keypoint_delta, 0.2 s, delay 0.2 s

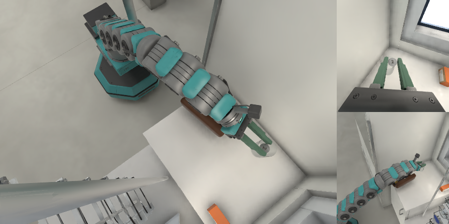R 239 558 78, 72 51 -47, -54 0 -84, 26. Camera 663, -4 95 31, 100 5 0

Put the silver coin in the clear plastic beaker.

R527515512486507480490507497
